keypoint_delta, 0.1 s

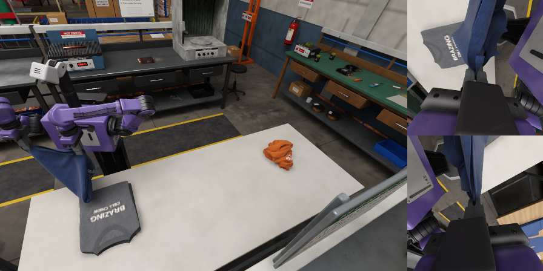R -758 686 621, 0 100 1, 7 1 -100, 5. L -542 718 633, 0 100 0, -7 0 100, 8. Base. Camera 1909, 5 67 74, 100 -7 0

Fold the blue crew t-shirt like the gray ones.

R500499501501501496500501505 L500500501500499495500499504 B509500561
